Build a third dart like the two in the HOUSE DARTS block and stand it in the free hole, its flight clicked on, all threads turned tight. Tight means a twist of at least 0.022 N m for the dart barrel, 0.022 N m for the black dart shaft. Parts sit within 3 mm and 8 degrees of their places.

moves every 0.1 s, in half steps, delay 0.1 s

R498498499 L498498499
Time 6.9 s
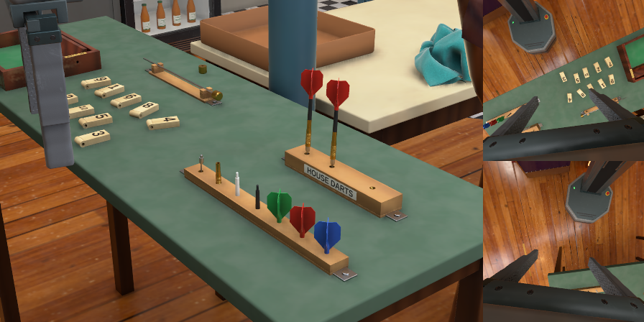C525 R451576431500600500467500595128e448523347 L436571572500600500467500595128e360517610

B504500503
B514499512
B527498523
L505504504 B537498532
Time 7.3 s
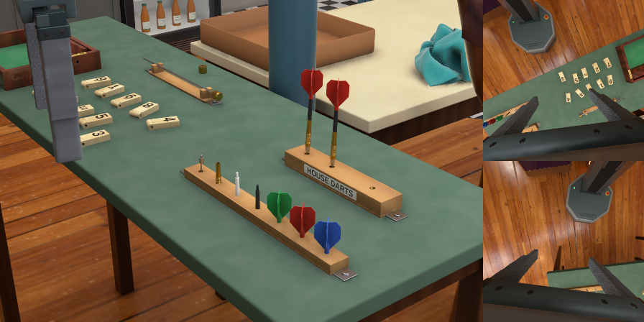C525 R454576434500600501465500594128e452523350 L435571575500600500465500594128e361517611

R506504505 B543498536
B542498535
B535498530
B523499520
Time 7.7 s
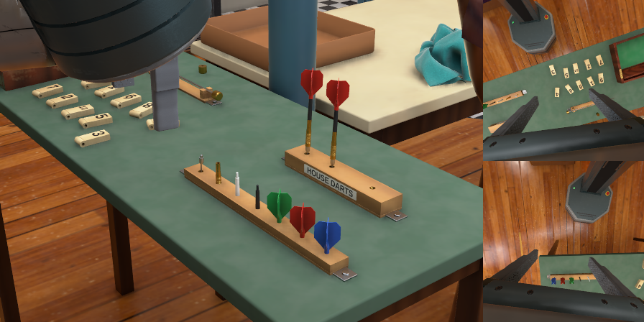C525 R475577456499600500455500589128e483523372 L442572594499600500455500589128e361517620

B510500509
hold
hold
hold
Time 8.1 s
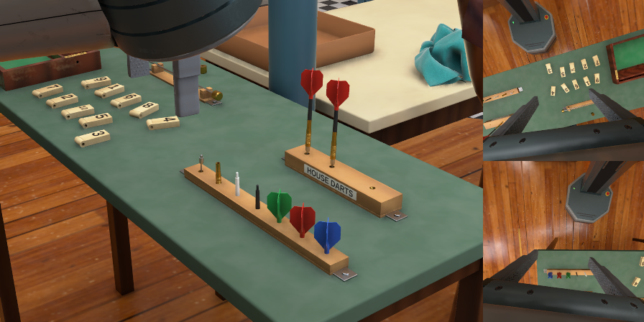C525 R475576458500600500454500589128e486522375 L439571595500600500454500589128e360517622

hold
hold
hold
hold
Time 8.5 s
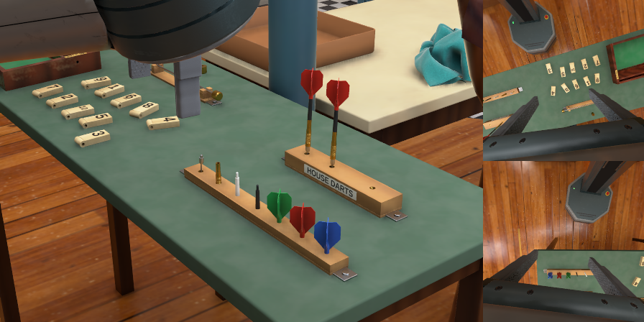C525 R477577459500600500454500589128e486523375 L441572596499600500454500589128e360517622

hold
hold
hold
hold
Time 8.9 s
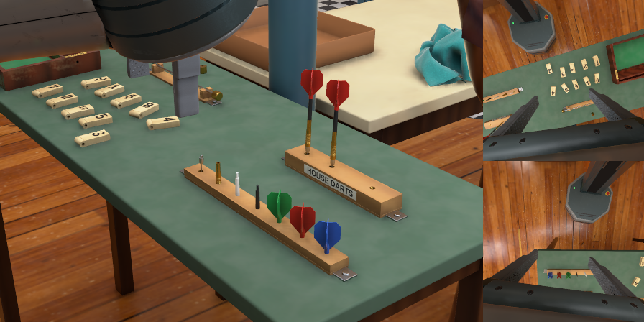C525 R476576458500600500454500589128e486523375 L440571596500600500454500589128e360517622

R499502504500500500460 L503508487493490499460
R500504510500500500460 L504518472484482498460
R500510520500498500460 L508530458478470496460
R502514527500498500460 L511536450472464494460
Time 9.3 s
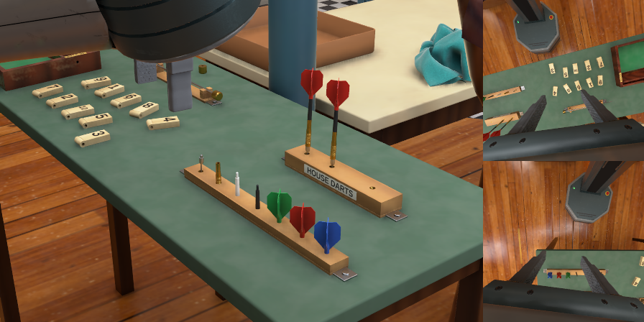C525 R477577460500600500454500589086e487523376 L441574593501600494447506585080e360519622

R503518538500498500460 L513540447469462494460
R505522542500498500469 L515540445466460494475
R505526549 L516540444466460494500
R505530555501496498500 L517540445466460494500
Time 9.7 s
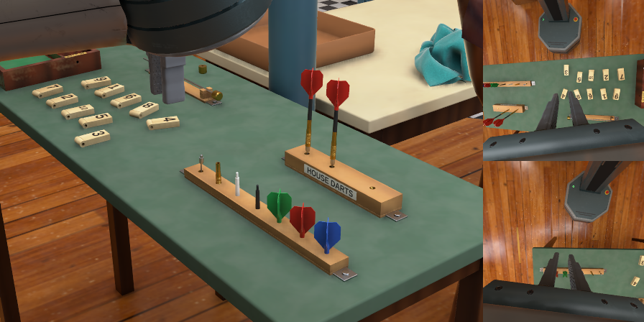C525 R477580465499600500453500588024e489524381 L443580585506598480433518572025e359523624

R507530559 L516540444466460494500
R507530559501496498500 L517538445466460494500e480536510
R507532559 L516538447466458494500
R507532559500496500500 L517538445466458494500
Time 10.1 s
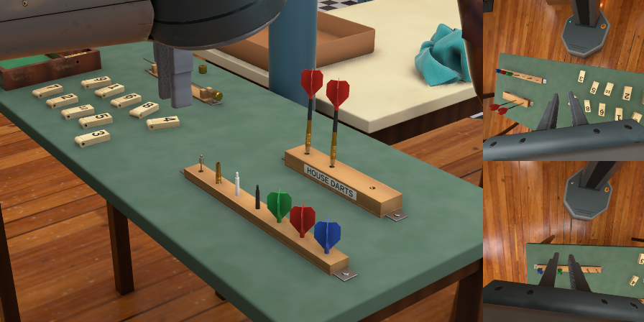C525 R479586476500600500451500587024e492526392 L446587576516592463419533548025e355531626

R507532559e513514561 L516538447466458494500
R507532559500496500500e512512560 L519538446468460493500
R507530559e509510563 L519536446468460493500
R507530559501496498500 L518536448468460493500
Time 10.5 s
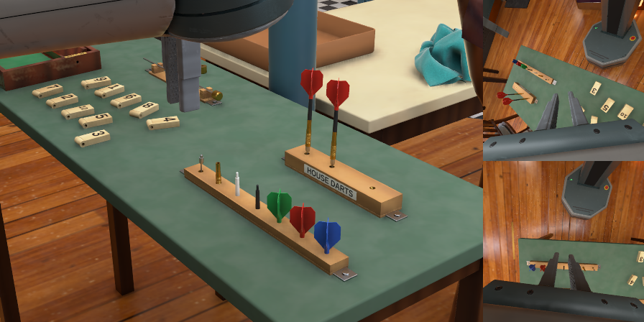C525 R480590484499600500450500586024e494528399 L449593569526585454412541525025e351536627

R507532559 L518536448466460494500
R507532559 L519536449466460494500
R507532559501498498500 L519536449466460494500
R507532559500496500500 L519536449468460493500
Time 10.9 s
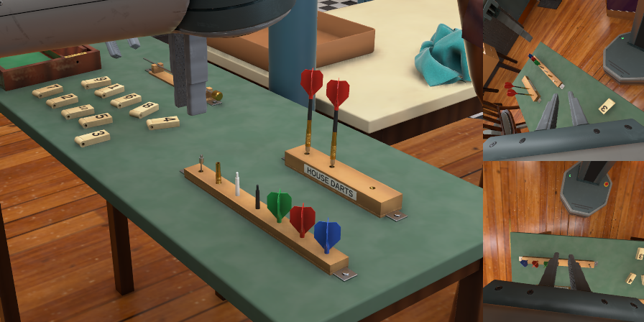C525 R482595494500600500448500586024e495530408 L452599561539575447411545498025e347542628

R507532559 L520536452468458493500
R507532559501496498500 L520536452468458493500e493530499
R507530559 L520536452466458494500e501528498
R507532559501496498500 L518536451466460494500e507530498
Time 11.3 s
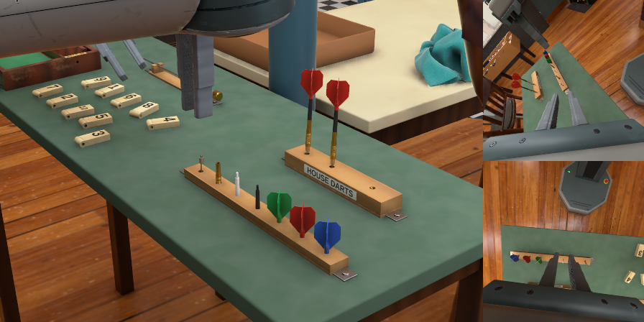C525 R483601504500600500446500584024e496533420 L456606553556563446417545467025e344548628

R509532557 L517536452468462495500e502560497
R508530555 L515534451468462495500e499592492
R508530552500496500500 L516532454469462494500
R506530548 L516532457469464494500
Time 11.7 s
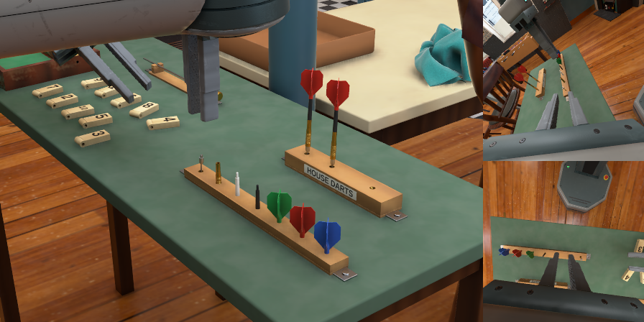C525 R485606513500600499445500584024e495537429 L459612546568553449427539443025e344560627

R507532543 L518530461471464492500
R505534539503498500500 L521532463471462492500
R504538531503498500500 L524534466469462494500
R503540525 L526536470469460494500
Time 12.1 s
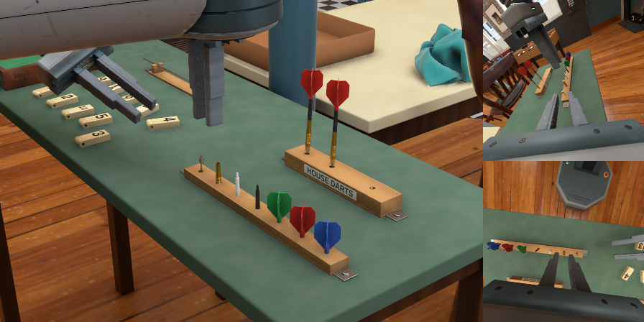C525 R486611520500600499444500583024e495539435 L461616540577544454439532427025e342576624

R502540520501498498500 L528536474469460494500
R502538514 L530534478472462494500e484658409
R500536510500496500500 L530532481474464495500e479666387
R501532506 L532534485474464495500e470682353
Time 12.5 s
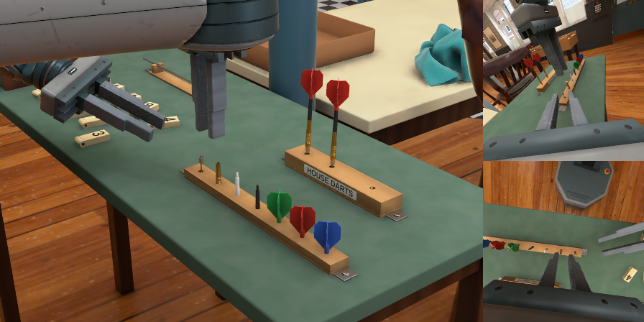C525 R487618523500600500443500582024e494544439 L467623536588534466458518411025e339607609

R500532503 L534538489472464494500e466696309
R498528499 L536540495472462494500e467686285
R498524499 L534538499475464496500e476660276
R500516497 L524530501481472498500e486612317
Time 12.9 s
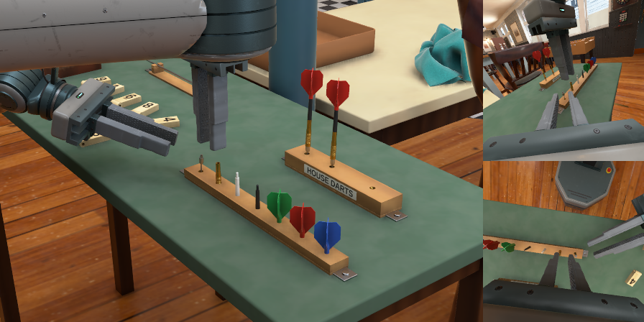C525 R487623524499600500442500582024e494547440 L472628535594527478476505403025e334635580

L514518501488482499500e494564381
Le500528442
hold
hold
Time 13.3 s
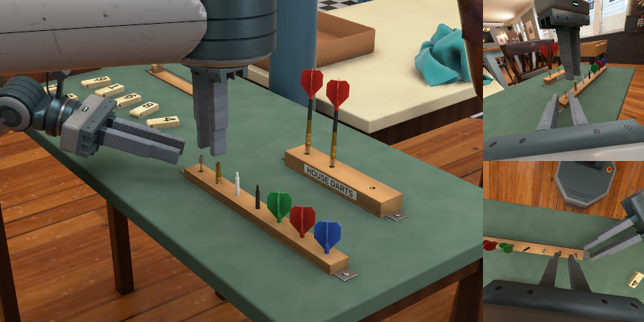C525 R487624524500600500442500582024e494548440 L474631535595526484484500401025e333643565

hold
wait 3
R497496498 L498496496
hold
hold
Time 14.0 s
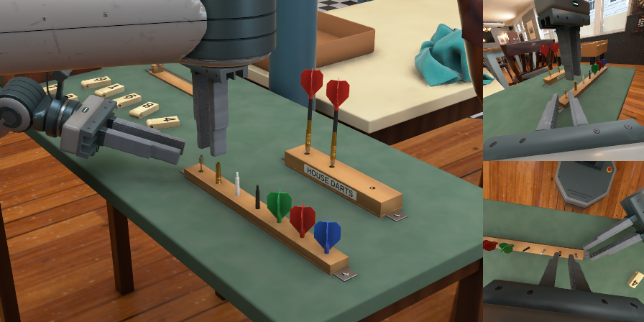C525 R487624524500600500442500582024e494548440 L474631535595526484484500401025e333643565

R497496498
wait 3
R501510496501500498494 L505502496502500501494e511504489
R504520495 L515506494500500503500e520508480
R505532494 L522508492e526512472
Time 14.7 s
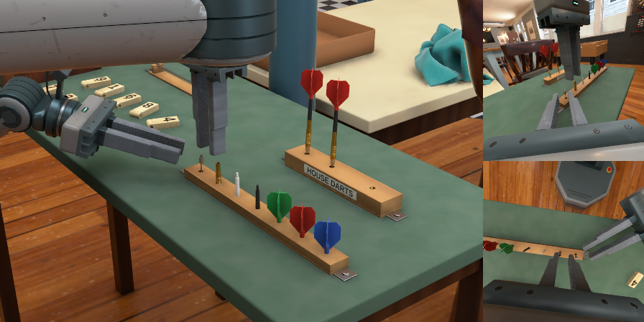C525 R487625524500600500442500582018e494548439 L475631535595526484484500401019e334644563

R506538495 L525510491501500506500e531512471
R506542495 L525510491e532512469
R506542495 L523512490501500506500e532510469
R505544494 L523512490e530510468
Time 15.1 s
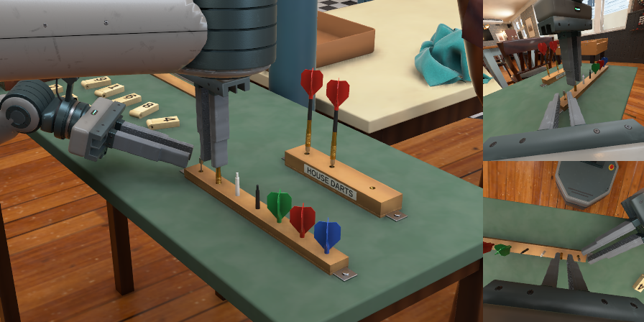C525 R488629523500600500442500582018e494551439 L479633533595529484484500401019e338646558

R506540495 L522512492501500506500e529510469
L515508494e523506477
R501510496 L508502496e514502488
Le508500496
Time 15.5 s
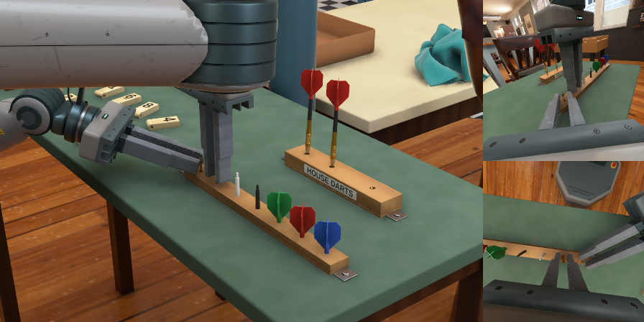C525 R489636522500600500442500582018e494554439 L482635532594531484484500401019e341647554

hold
hold
hold
hold
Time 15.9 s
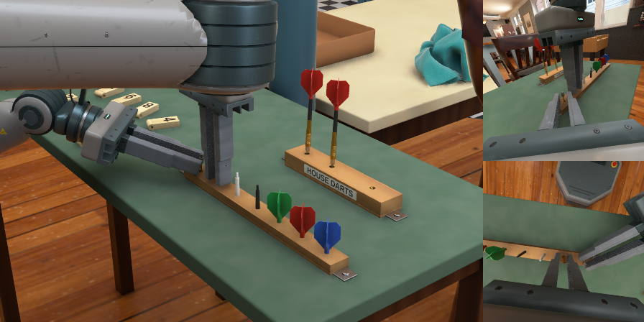C525 R489636522500600500442500582018e494554438 L482635532594531484484500401019e342647554

L497498500
hold
hold
hold
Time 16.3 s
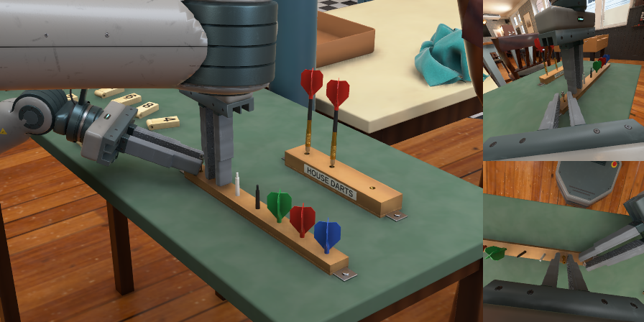C525 R489636522500600500442500582018e494554438 L482635532594531484484500401019e342647554

R498498499500500500488 L498500499500500500481
hold
hold
hold
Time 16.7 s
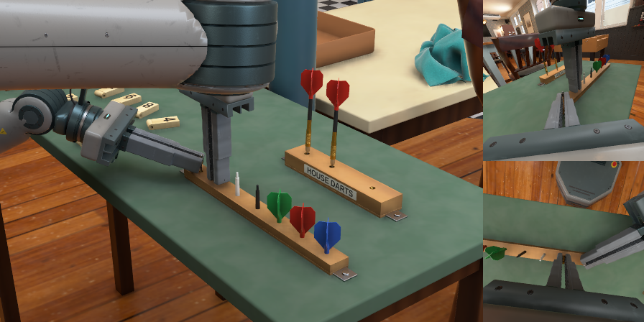C525 R489636522500600500442500582008e494554438 L482635532594531484484500401006e342647554

R498496499
R498484499500500500497 L498498499500500497500e499502494
R497468500 L497500500e497506485
R494444505 L497500500499500494500e494508478
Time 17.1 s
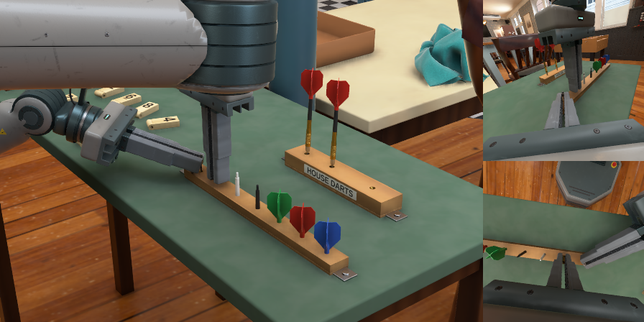C525 R489636522500600500442500582007e494554438 L482635532594530484483500401006e341647554

R490426513 L497500500499500494500e492508474
R475436532 L497498500499500494500e494508472
R462458549 L497498500499500494500e495506474
R457482555 Le498506480
